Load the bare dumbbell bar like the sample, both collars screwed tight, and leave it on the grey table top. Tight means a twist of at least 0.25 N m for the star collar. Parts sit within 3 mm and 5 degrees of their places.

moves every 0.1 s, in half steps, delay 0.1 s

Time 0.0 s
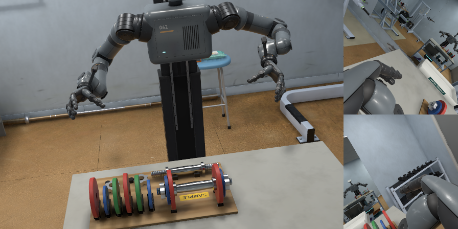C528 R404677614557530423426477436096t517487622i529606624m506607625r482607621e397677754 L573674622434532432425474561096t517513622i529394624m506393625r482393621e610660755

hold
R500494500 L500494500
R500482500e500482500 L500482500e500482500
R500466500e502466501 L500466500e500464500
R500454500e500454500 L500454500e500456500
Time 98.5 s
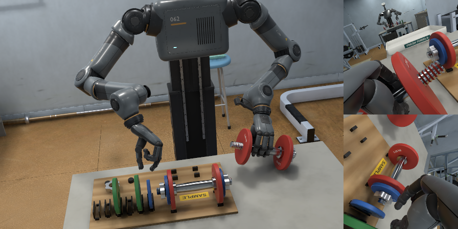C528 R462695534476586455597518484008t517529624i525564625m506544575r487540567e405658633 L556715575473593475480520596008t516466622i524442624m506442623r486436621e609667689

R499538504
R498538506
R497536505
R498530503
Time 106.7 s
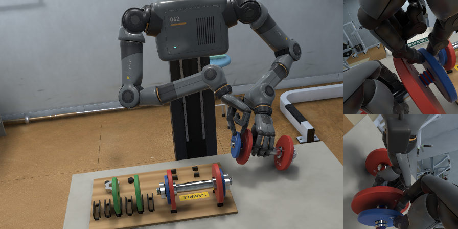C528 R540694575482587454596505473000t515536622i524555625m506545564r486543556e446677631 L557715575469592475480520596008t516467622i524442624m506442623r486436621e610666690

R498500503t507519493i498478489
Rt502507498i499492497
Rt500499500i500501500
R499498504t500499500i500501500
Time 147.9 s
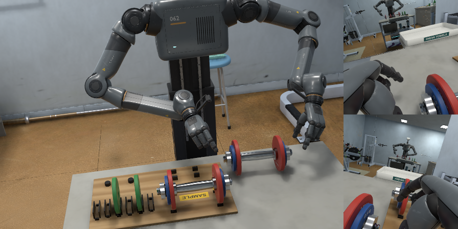C528 R518708574545581461491461408038t517509624i527582625m506544574r487540566e413667638 L598709578457589486479506598051t517498624i528404626m506457575r487460567e629637692

R516518519468502497500 L480508491530500499500t500494500i500502500
R515518518467500499500 L479508492527500500500t500488499i499509500m500500498r500500498
R515518520468500500500 L479508492524500500500t500499500i500501500m500499500r500501500
R515518520470502498500 L481514496519500501500t500496500i499507500m500500499r500500499
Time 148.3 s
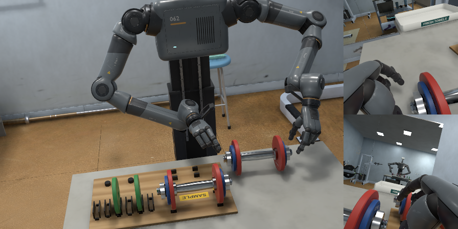C528 R521712577545569443490440420040t517508624i527584625m506544575r487540567e418671640 L593711577457590504478485597037t517488623i527413625m506456574r487460566e632636682

R516520519470502498500 L483518500513500499500t500506501i500499500m500500501r500500501
R516520512474502499500 L485522504t500505500
R516516502480500498500 L488522504
R514516490488500499500 L490522503
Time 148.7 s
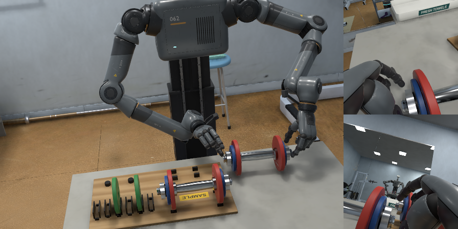C528 R524715580545554429488424436040t517508624i527584625m506544575r487540567e425675641 L589714577457589513478475594038t517490624i527416625m506456575r487460566e631639677

R513516482 L490520503
R512514479 L492514501
R511512481 L494510501
R509510484
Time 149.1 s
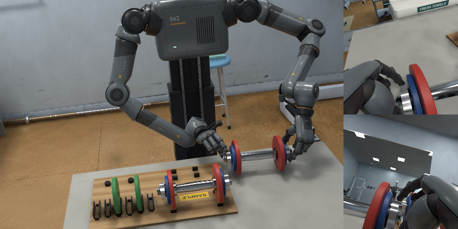C528 R528718577545550426488421440040t517508624i527584625m506544575r487540567e431676639 L587718577457589513478476594040t517492624i527415625m506456575r487460567e629642677

R505508489
hold
hold
hold
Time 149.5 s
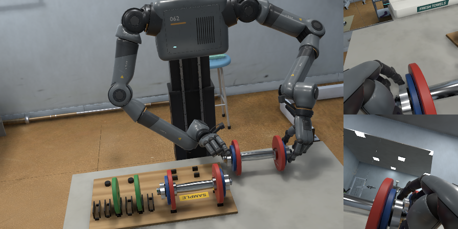C528 R529720575545550426488421439040t517508624i527584625m506544575r487540567e433677638 L587719577457589513478476595040t517493624i527415625m506456575r487460567e629643677

hold
R500500500
R503502500
R504502498
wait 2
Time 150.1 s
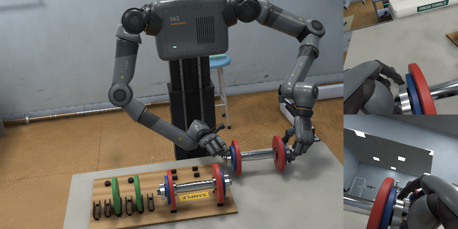C528 R529720575545550426488421439040t517508624i527584625m506544575r487540567e433677638 L587719577457589513478476595040t517493624i527415625m506456575r487460567e629643677

hold
Rt500503500i499495500 Lt500495500i500504500
Rt500509500i499490500 Lt500490500i499509500
Rt500511500i499488500 Lt500488500i499511500
Rt500509500i499488500 Lt500491500i499512500
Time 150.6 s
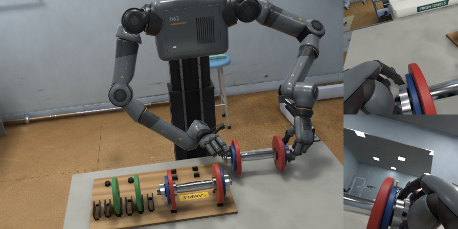C528 R529720575545550426488421439035t517511624i527580625m506544575r487540567e433677638 L587719577457589513478476595034t517488624i527419625m506456575r487460567e629643677

Rt500508500i499496500 Lt500492500i499512500
Rt501503499i500493498m500500499r500500499 Lt501496499i500509498m500500499r500500499
Rt502515497i499482495m500500497r500500497 Lt502484497i499519494m500500497r500500497
Rt503526494i498472491 Lt503473493i498528490
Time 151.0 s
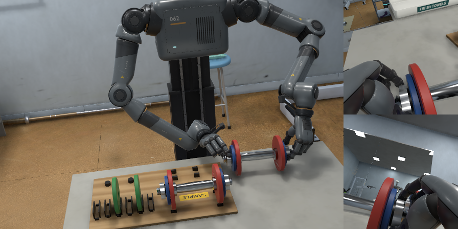C528 R529720575545550426488421439026t517517624i526574625m506544575r487540567e433677638 L587719577457589513478476595025t516483624i526426626m506456574r487460566e629643677

R497500500t503526494i498472491m500500497r500500497 Lm500500497r500500497
R497500500504500501500t503529493i498470490m500500497r500500497 L500500503497500500500t503470491i497531489m500500497r500500497
R496500499510500500500t503529492m500500497r500500497 L500500503493502500500t504470492m500500497r500500497
R494500501516500502500m500500497r500500497 L500500503490502500500m500500497r500500497
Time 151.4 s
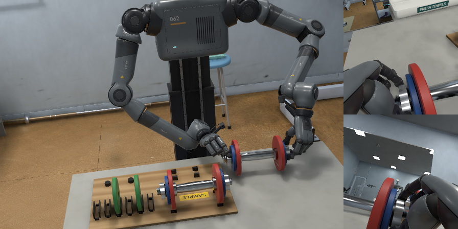C528 R529720574545552427488423438024t516518624i526572625m506544570r487540562e433677638 L587719577457589512478477595023t516481623i526427625m506456570r487460562e629643677

R496500499519500501500m500500497r500500497 L500498503488500499500
R496498499520500502500 L498498503487500498500m500500497r500499497
R496498499520500502500m500500497r500501497e483494500 L498498503486500500500
R496498499520500502500 L500498503486500500500m500500497
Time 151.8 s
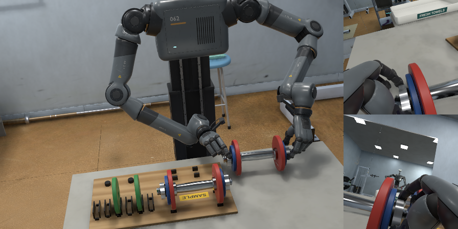C528 R529720574545561435488432428024t516518623i526572625m506544567r487541559e430676639 L587719578458591505478485596023t516481623i526427625m506456567r487459558e628644681

R496498499519500501500 L499498502486502500500r500499499
R496498499519500501500m500501498r500501499 L499498502487502498500
R494498498520500502500 L499500502486500500500m500499499r500499499
R494498498520500502500 L499500502486500500500
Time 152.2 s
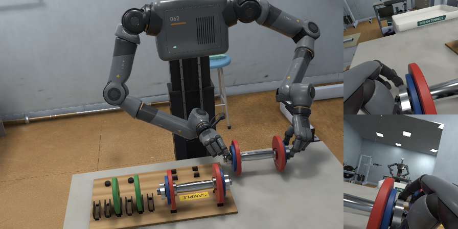C528 R529720574544570444489443419024t516518623i526572625m506545564r487542557e428676640 L587719578458591496478494597023t516482623i526427625m506456564r487458557e626646686

R496498499520500502500 L499498502486500500500
R495498497520500502500 L499498502487500498500
R495498497519500501500 L499498502487502498500
R494500498514500500500 L499498502488502499500
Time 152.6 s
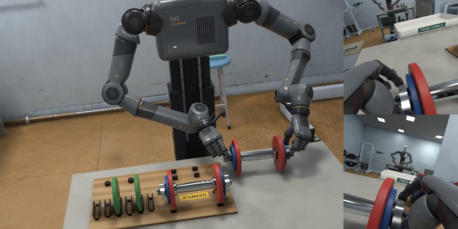C528 R529720574544578455489455411024t516518623i526572625m506545564r486542557e427676641 L587719578459590488478503597024t517481623i526427625m506455564r486458557e624649690

R496500499512500501500
L498498499494500501500
L498498499
L498498499496500499500
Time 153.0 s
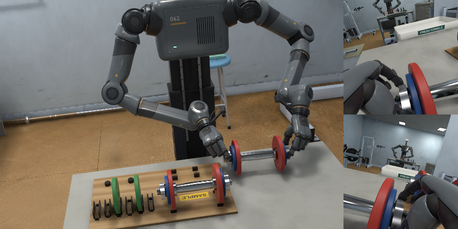C528 R530720574544580459489460409024t515518623i526572625m506545564r486542557e427676641 L587719578458590486478506597024t517481623i526427625m506455564r486458557e623650692

hold
hold
R494500501506500502500 L497498500493500500500
R494500498510500502500 L497498500490500500500
R494500498516500502500 L497498500487500501500t502472492
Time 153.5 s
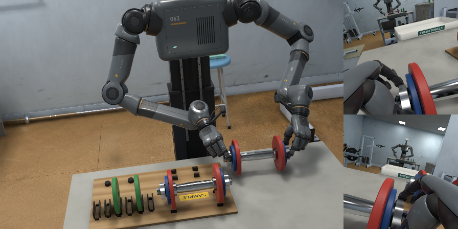C528 R530720574543581461489462408025t515518624i526572625m506545564r486542557e427676641 L587719578459590484478507597024t517481623i526426625m506455564r486458557e622651693

R494500498519500501500 L497498500484500498500
R492500497522500501500 L497498500482500497500
R492500497523500502500t506530492r500501500e496492485 L497500500484500498500
R494500498525498503500 L497500500483500500500
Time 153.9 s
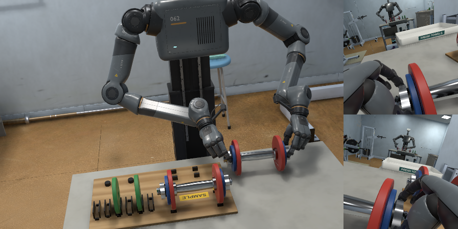C528 R530720574543585469488471405025t514517623i526571624m506545564r486542557e427676641 L587719578459589478479514597024t517481623i526426626m506455564r486458557e619653696

R494502498525498503500 L497500500481500499500
R494502498525500503500 L497500500481500499500
R494502498525500503500 L497500500481500499500
R493502500523500502500 L498500499484500498500
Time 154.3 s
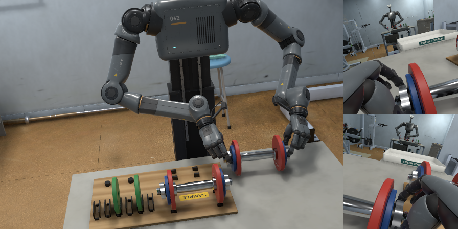C528 R530720574543588480488483402026t513516624i526572624m506545564r486543557e427675638 L587719578460587471479522595025t518481623i526425626m506455564r486458557e615657700

R493502500519498501500t509531492 L498500499487500498500
R494502501
hold
R494502501510500502500 Lt500471493
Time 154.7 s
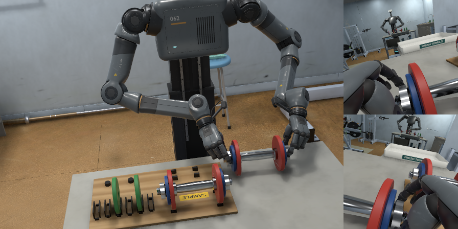C528 R530720574543589485489488401026t514516624i526572624m506545564r486543557e427674637 L587719578460586468479526594025t518482623i526425626m506455564r486458557e613658701

hold
hold
R493502503502500501500t507524496i498477494 L497498498499500502500t500478495i498526492
R493502503493500500500t502508499i499492499 L498498496504500501500t500492499i500509498
R495502504487500501500t500499500i500501500 L498498496507500500500t501501500i500499500
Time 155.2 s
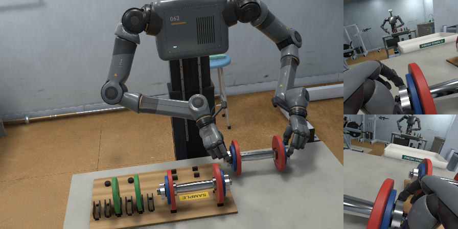C528 R529720574542589483489487401026t514516624i526572624m506545564r486543557e427674638 L587719578460586469479524595025t517482623i526426626m506455564r486458557e614658701

R495502504486500500500t499499500i500501500 L498498499509500501500t501501500i500498500
R496502502491500499500t499498500i500501500 L498500499t501501500i500498500
R497502500t499498500i500501500 Lt500501500i500498500
R500500500t501494500i501505500m500500502r500499501 L502500501500500500500t500504500i500494500m500500502r500501502
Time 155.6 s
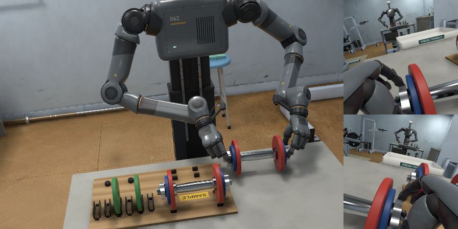C528 R529720574543587474489476403029t514514624i526574625m506545564r486543557e426675640 L587719578459588474479518596029t517485623i526424626m506455564r486458557e617655698

R502500501t502491500i501513500m500499505r500499505 Lt500511500i501490499m500501505r500501505
Rm500498507r500499505 Lm500500506r500501505
Rt502497500i501506500m500499507r500499505 Lt500505500m500500506r500501506
R497494500m500500506r500499505 L500496503i500499500m500500506r500501505
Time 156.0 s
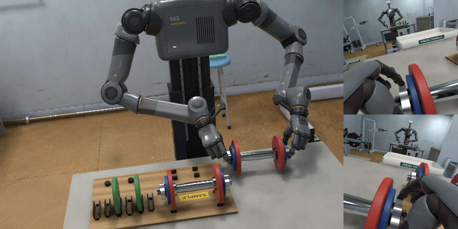C528 R529720574543587474489477403042t515506624i527585625m506544569r487542561e427675640 L587719578459587474479518596042t517494623i527415625m506456568r487459561e617655698

R493488503t501501500i500499500r500499504e490494493 L504490505r500501504
R488478506r500499503 L510478507t500499500r500500502
R486470510 L516470509m500500501r500500501
R481460516 L520460514498500499500t499499501
